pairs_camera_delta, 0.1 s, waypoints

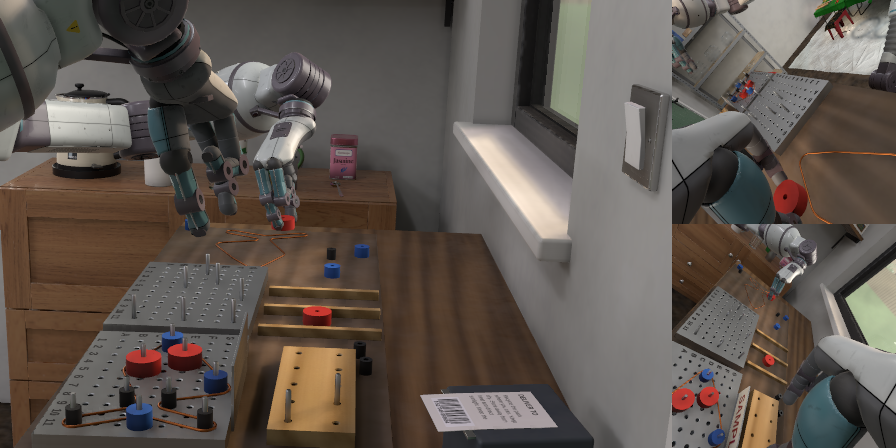R -126 -18 918, 17 96 23, 27 -27 92, 32, tips 21 22 153, 21 95 155, 8 54 92. L -90 -14 1551, 13 98 16, 33 -20 92, 20, tips 21 -30 153, 23 -85 155, 8 -54 86. Camera 463, 4 -97 -25

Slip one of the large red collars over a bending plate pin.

R: position x=+0 y=+0 z=+1 rotation rx=+0.2 ry=-0.1 rz=-0.5 grip=-1 index index_x=+0 index_y=+0 index_z=+0 middle middle_x=+0 middle_y=+0 middle_z=+0 | L: position x=-26 y=+1 z=-71 rotation rx=-0.4 ry=+0.1 rz=+0.1 grip=-16 thumb thumb_x=+0 thumb_y=-4 thumb_z=-1 index index_x=+0 index_y=+4 index_z=-1 middle middle_x=+0 middle_y=-1 middle_z=-1
